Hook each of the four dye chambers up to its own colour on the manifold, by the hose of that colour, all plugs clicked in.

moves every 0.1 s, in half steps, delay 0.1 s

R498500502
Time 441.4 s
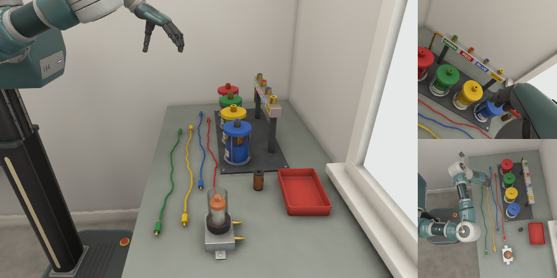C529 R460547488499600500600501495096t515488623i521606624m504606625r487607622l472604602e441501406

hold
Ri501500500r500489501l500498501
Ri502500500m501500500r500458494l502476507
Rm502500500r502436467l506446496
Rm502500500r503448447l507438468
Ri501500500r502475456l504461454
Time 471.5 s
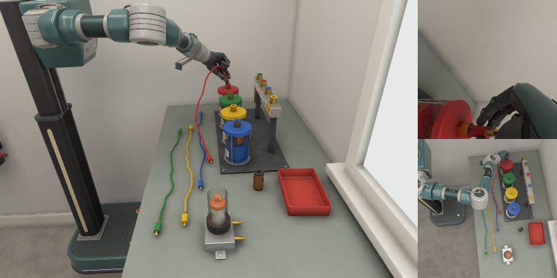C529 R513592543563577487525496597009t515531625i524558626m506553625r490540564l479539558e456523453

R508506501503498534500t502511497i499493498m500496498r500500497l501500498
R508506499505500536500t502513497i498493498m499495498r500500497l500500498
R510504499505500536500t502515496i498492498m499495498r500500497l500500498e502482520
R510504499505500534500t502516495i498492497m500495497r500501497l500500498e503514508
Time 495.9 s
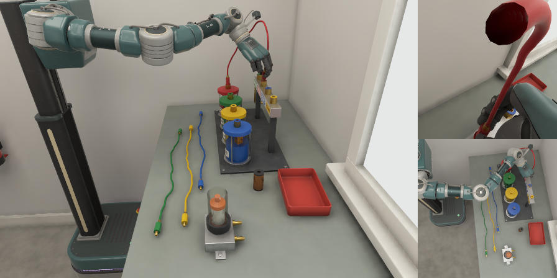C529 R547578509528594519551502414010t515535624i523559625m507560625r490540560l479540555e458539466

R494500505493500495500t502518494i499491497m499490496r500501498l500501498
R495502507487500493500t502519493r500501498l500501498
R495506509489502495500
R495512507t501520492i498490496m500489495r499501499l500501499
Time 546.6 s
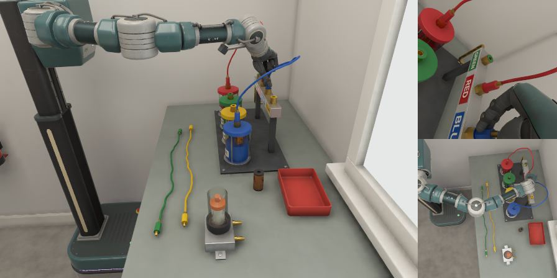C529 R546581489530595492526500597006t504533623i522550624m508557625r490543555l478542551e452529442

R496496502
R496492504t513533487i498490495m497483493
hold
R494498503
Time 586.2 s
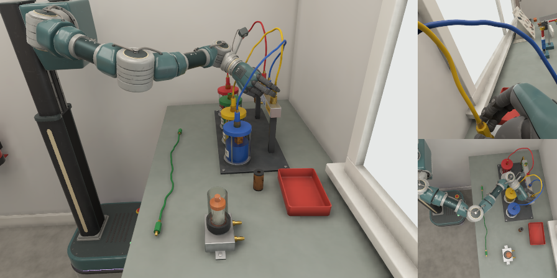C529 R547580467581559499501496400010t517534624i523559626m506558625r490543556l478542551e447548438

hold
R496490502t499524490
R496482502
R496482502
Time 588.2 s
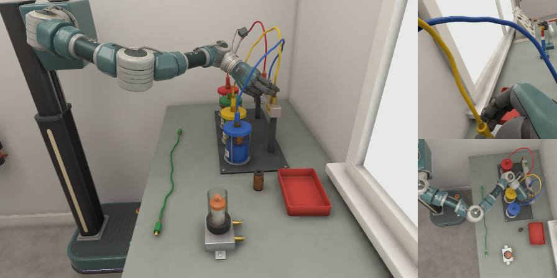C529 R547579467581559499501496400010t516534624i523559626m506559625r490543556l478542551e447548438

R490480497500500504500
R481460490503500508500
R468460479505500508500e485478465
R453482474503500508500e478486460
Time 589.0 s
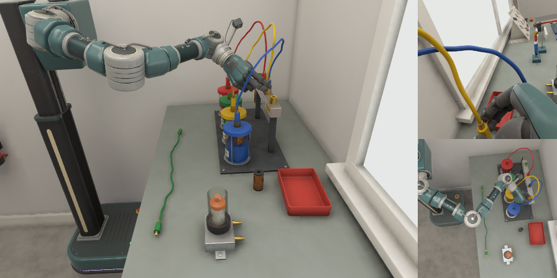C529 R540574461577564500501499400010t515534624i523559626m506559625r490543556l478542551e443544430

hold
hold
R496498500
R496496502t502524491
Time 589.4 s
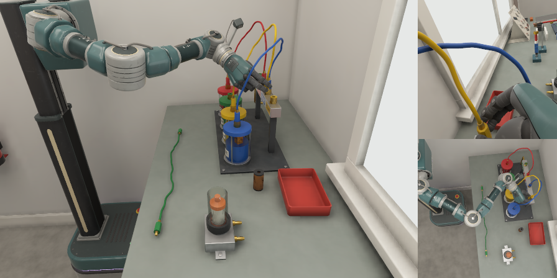C529 R540574462577564501501499400010t515534624i523559626m506559625r490543556l478542551e443544430

hold
hold
R496498502
hold
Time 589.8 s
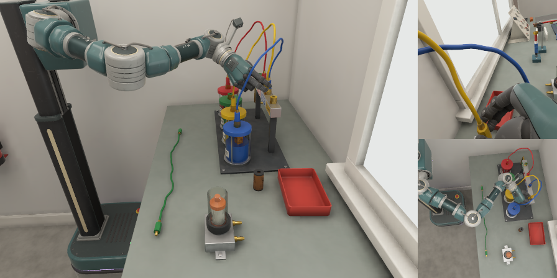C529 R540573462577564500501499400010t515534624i523558626m506559625r490543556l478542551e443544430

hold
R515498515498500498500
R531500527
R533508531496500496500
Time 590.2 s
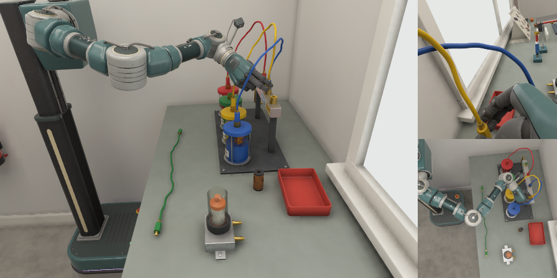C529 R542573463577564500502498400010t515534624i523558626m506559625r490543556l478542551e444545431

R526514524496500496500
R513514513
R500510504
R496510500
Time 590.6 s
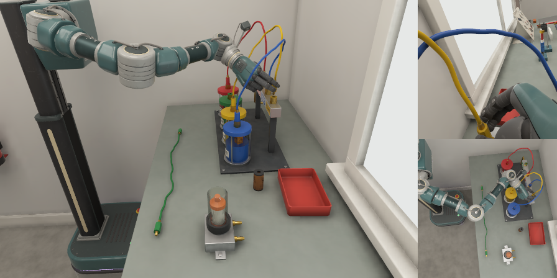C529 R547576467578562499502496400010t515534624i523558626m506559625r490543556l478542551e448546438

R498510500t503525490
R498508502
R496506504
R496508504
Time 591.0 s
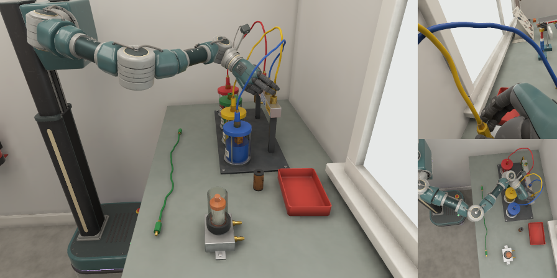C529 R547578467578562499502496400010t516534624i523559626m506559625r490543556l478542551e448547438

R498512504e502500504
R499514506
hold
R496504504
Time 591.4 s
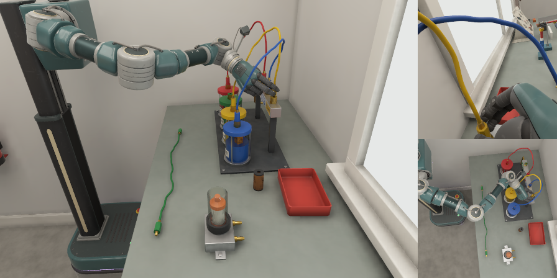C529 R547579467579562499501496400010t517534624i523559626m506559625r490543556l478542551e448547438

R496498502
hold
R498498504500500500500
hold
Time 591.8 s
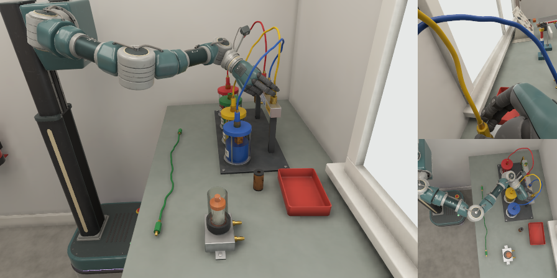C529 R547579467578562499501496400010t517534624i523559626m506559625r490543556l478542551e448547438

hold
Rt501519493i499490496m499491496
Rt500506498i500496499m500497499
Rt500499500i500501500m500501500
Rt500499500i499501500
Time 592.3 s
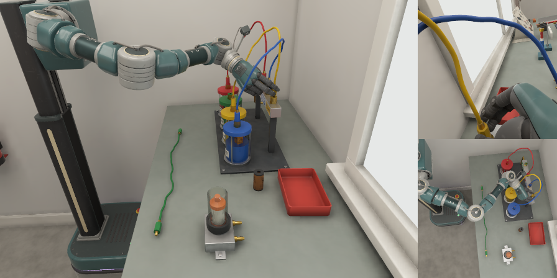C529 R547579467578562499501496400010t516534624i524559626m506559625r490543556l478542551e448547438

Rt500498500i499502500m500502500
Rt500498500i499502500m500502500
Rt500496500i500503500m500503500
Rt500498500m500503500
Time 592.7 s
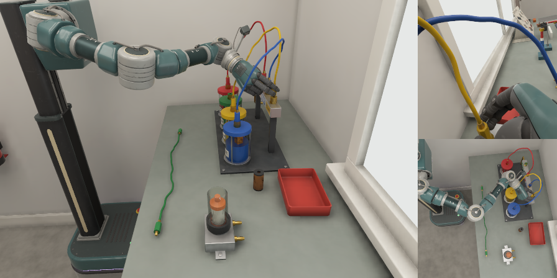C529 R547579467578562499502496400016t516531624i523562626m506562625r490543556l478542551e448547438

hold
Ri500501500r500499504l500499503
R498498500500500502500t499500500
R500492500500500520500r500498507l501498506
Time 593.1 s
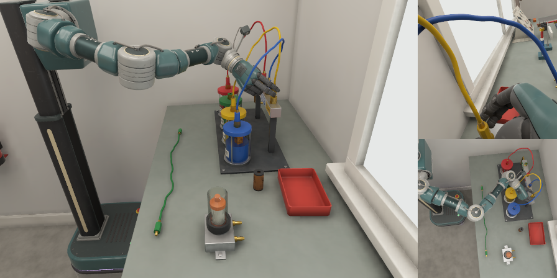C529 R547579467578562499502496400020t516529624i523564626m506565625r490542558l478541552e448547438

R504486502502502538500i501500499l500499504
R506486503503502548500r500501503l500500503
R506490503503500550500r500500502l500500502
R506490503503500548500r500500502e530460557
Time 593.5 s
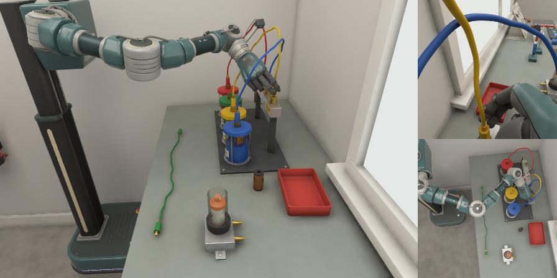C529 R548578467557582499501498400021t515529624i524564625m506565625r490541563l478540557e451543443

R504494504504500544500r500499503
R500494504503500528500r500499501l501500501
Rr500499501
hold
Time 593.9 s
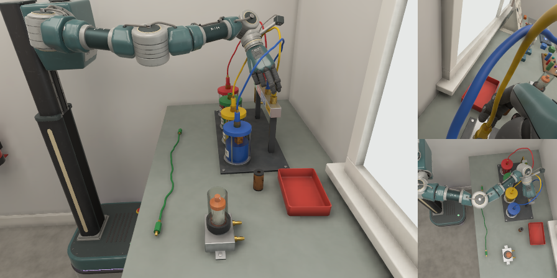C529 R548577468534594501502500400021t515529624i524564625m506565625r490540566l479539559e456536454

Rl500500501
R498500500
R498500500502500500500
R496498498
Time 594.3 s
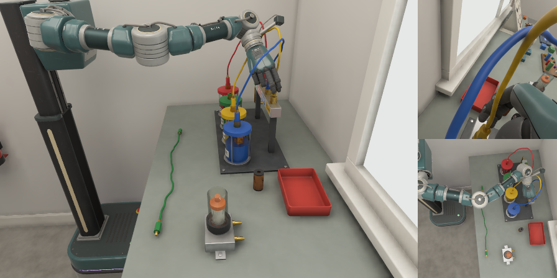C529 R548578467534594501502500400021t515529624i524564625m506565625r490540566l479539559e456536454

R494498497502500500500
hold
hold
Rt500502500i500499500m500497500
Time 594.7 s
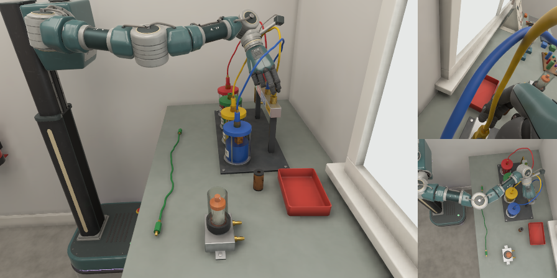C529 R548578466534594502502502400021t515529624i524564625m506565625r490540566l479539560e456536453

Rt500504500i500496500m500495500
Rt500504500m500495500
Rt500504500i500496500m500495500
Rt500504500i500496500m500495500
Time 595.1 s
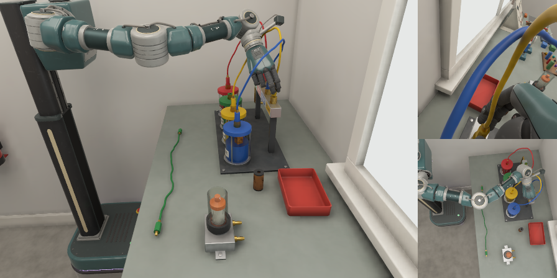C529 R548578466534594502502502400014t515532624i524561625m506560626r490540566l479539560e456536453

Rt500499500i500496500m500499499
Ri500496500m500500499
Rt500506498i499499499m500496498
Rt501512497i499498499m500494498r500500497l500500498
Rt500510498i499499499m500495499l501500497
Rt501510497i499497499m500495498r500500497
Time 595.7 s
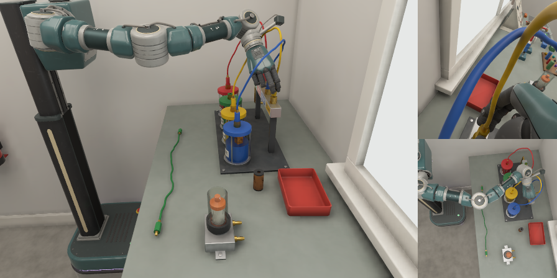C529 R548578466534594502501502400011t515533624i524559625m506558625r490540566l478539559e456536453

Rm499494497r500500497l501501497
R498498502i499496498r500500497
Rr500500497l500500498
Rm500494498r500500497l500500498
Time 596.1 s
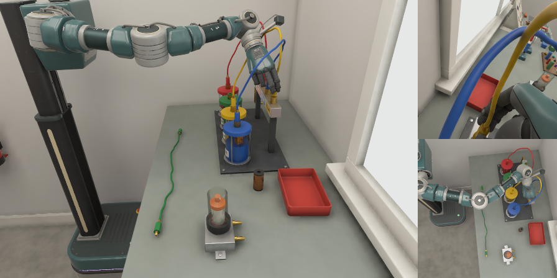C529 R548578466534594502501502400010t515534624i523559625m506558625r490540561l479540555e456536453

hold
Rr500501497l500501498
R496498504
hold
Rr500501499l500501498
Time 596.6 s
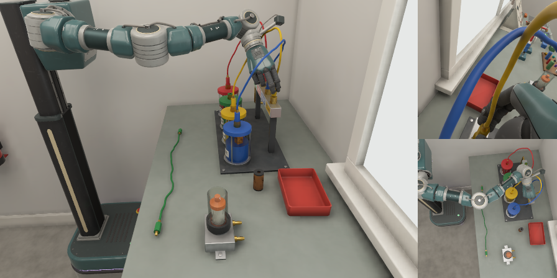C529 R548578466534594502501502400010t515534624i523559625m506558625r490540558l478541553e456536453

hold
hold
R499500508492500499500t501514496i499494499m499491496r499502500
R499500510484500500500t501516495i499493498m499490495
R497506510488500501500t501518494i499492498m499489495r499502499
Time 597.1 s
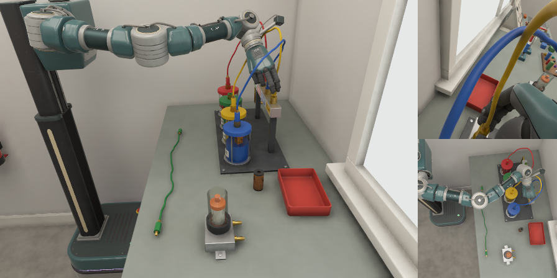C529 R548578467534594500501500400010t515534624i523559625m506558625r490542557l478542551e456536454

R497512508t502520493i498490497m500487494
R497516506t502522492i498489496m500486493
R497522506t502523491m499485493
R499528508
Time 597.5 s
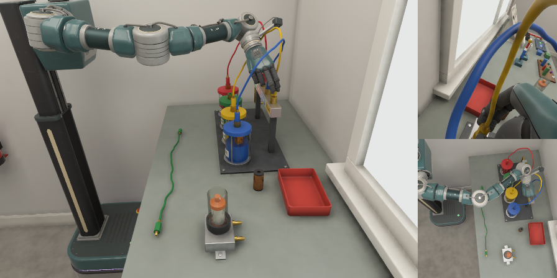C529 R548578467534594495501494400009t515535624i524559625m507559625r490543556l478542551e457536456

R499532508
R497536508t502523491m501486494
R497532508
R499532508
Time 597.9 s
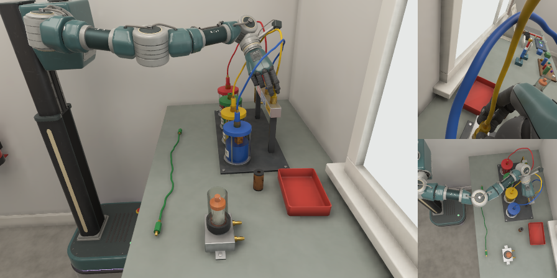C529 R548580468535593494501494400007t516537623i524560625m504559626r490543556l478542551e457538457

R501532508
hold
hold
R500512504
R498494502
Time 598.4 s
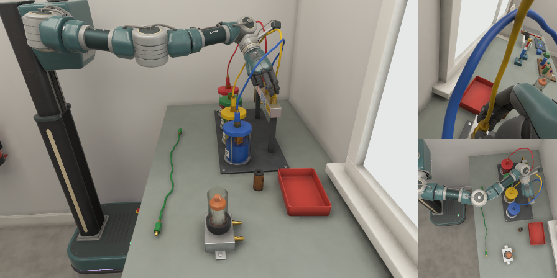C529 R547580468535593494501493400008t518538623i525561626m506560626r490543556l478542551e457538458

R498490502
hold
R494496505
R494500505t501516494i498490497m499488495
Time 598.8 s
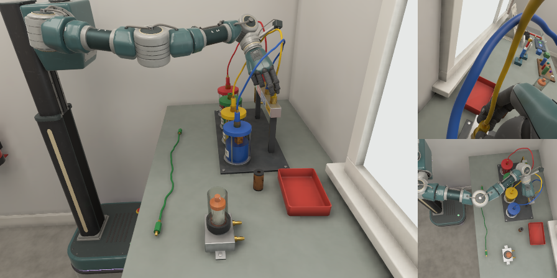C529 R547580468533594495501494400008t517538623i525561626m507560627r490543556l478542551e457537457

Rt500505498i499497499m500496498
Rt500499500i500501500m500501500
Rt500498500m500501500
Rt500498500i500501500m500502500
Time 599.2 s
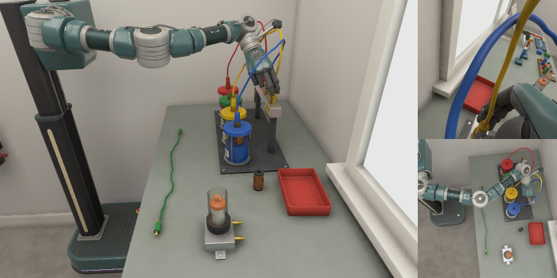C529 R547580468534594495502494400010t517537623i525563626m506561627r490543556l478542551e457538456

Rt500497500i499501500m500502500
Rt499495500i499504499m500507499r500499501l500499501
Rt499494501i498503499m500506499r500500503
Rt499495501i498503499m500503499r500499504l500499504
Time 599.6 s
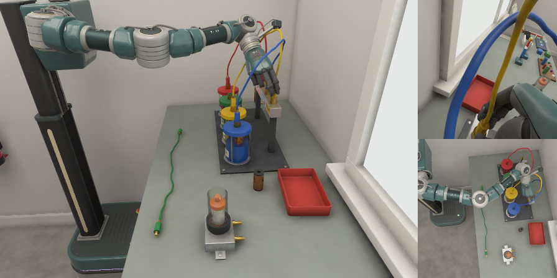C529 R547580468534594495502494400016t517534623i525566626m506564627r490543556l478542551e457538456

Rt499497501i499500500m500499499r501497505l501497505
R494492501t499495500i500501500m500501499r500498506l501498506
R478454506r500500504l501500503e499480486
R457420510500498498500m500502500r500501503l500501503e495466464
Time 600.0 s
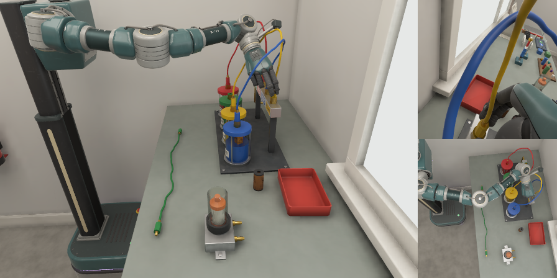C529 R547579468534594495502494400024t516528624i523568625m506567625r490540562l478539556e457538455

R429428517498486498500r500500502l500500502e482476437
R410458523496472500500l500500502e468498421
R398480526496464502500e462506419
R390492531496462502500e458508424
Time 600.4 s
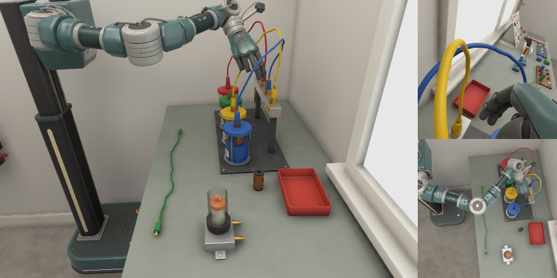C529 R533566471535594498512493401029t515525624i524568625m506569625r490541565l478539559e452533442

R387496535498460500500e457498430
R385498535496458500500e455480432
R385504535496458502500e458464442
R385510537496460504500e463476453
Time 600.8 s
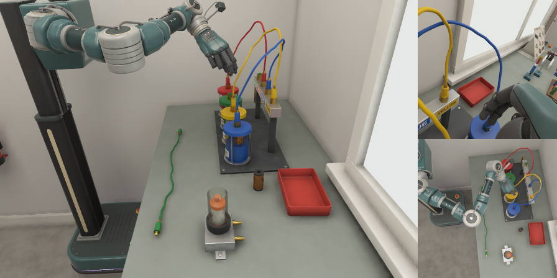C529 R510564478535593506540490409029t515525624i524568625m506569625r490541566l478539559e443532426

R392520545496460502500e470502465
R401536552496460502500e482516482
R413554559498460502500e489526489
R426566563498460502500e498532500
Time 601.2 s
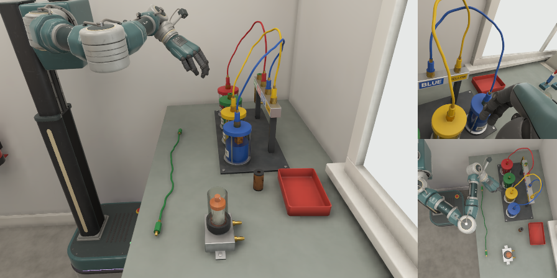C529 R486569487531594513566489425029t515525624i524568625m506569625r490541566l478539559e437530419

R444576564496460502500e505534508
R462586564496460500500
R465594556496460500500
R460600542498460500500
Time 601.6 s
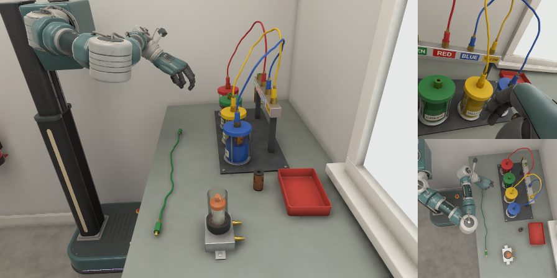C529 R474585500525595519585488449029t515525624i524568625m506569625r490541566l478539559e439538422

R459606530498460500500
R464610522496460500500
R474612519496460500500
R482612520498460500500e477530492
